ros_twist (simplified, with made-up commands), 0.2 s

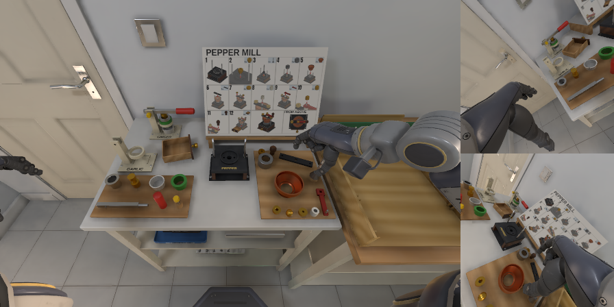R 425 -196 205, 17 10 -98, 84 51 19, 49, tips 15 3 125, 15 89 126, 6 44 74, -10 40 67, -21 39 60. L 328 478 197, 0 0 -100, -100 0 0, 96, tips 15 12 123, 21 -106 124, 4 -106 125, -13 -107 122, -28 -104 102. Base. Head 0 49. Camera 110 1 580, 66 0 -75, 0 -100 0

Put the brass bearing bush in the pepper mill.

right_twist: {linear: {x: -0.092, y: 0.071, z: -0.169}, angular: {x: -0.12, y: 0.20, z: 0.31}}
right_gripper: {position: 0.035}
right_thumb: {thumb_x: 0.000, thumb_y: 0.038, thumb_z: 0.002}
right_index: {index_x: 0.000, index_y: -0.041, index_z: 0.001}
right_middle: {middle_x: 0.000, middle_y: 0.000, middle_z: 0.000}
right_ring: {ring_x: 0.000, ring_y: 0.000, ring_z: 0.000}
right_little: {little_x: 0.000, little_y: 0.000, little_z: 0.000}
left_twist: {linear: {x: 0.000, y: 0.000, z: 0.000}, angular: {x: 0.00, y: 0.00, z: 0.00}}
left_gripper: {position: 0.096}
left_thumb: {thumb_x: 0.000, thumb_y: 0.000, thumb_z: 0.000}
left_index: {index_x: 0.000, index_y: 0.000, index_z: 0.000}
left_middle: {middle_x: 0.000, middle_y: 0.000, middle_z: 0.000}
left_ring: {ring_x: 0.000, ring_y: 0.000, ring_z: 0.000}
left_little: {little_x: 0.000, little_y: 0.000, little_z: 0.000}
cmd_vel: {linear: {x: 0.000, y: 0.000}, angular: {z: 0.00}}
head: {pan: 0.00, tilt: 0.00}
